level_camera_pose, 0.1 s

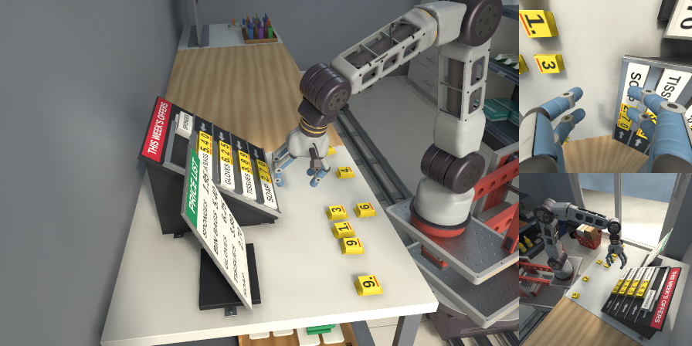R 67 519 774, -20 95 23, -97 -16 -16, 64, tips 19 -40 146, 18 40 146, -18 40 146, -18 -40 147. Base. Camera 629, -2 55 84, 100 4 0
R517630443480595523403484484064t500500500i500500500m500500500r500500500 B500500500

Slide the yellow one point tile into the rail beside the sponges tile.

R527634437487595528402492484065
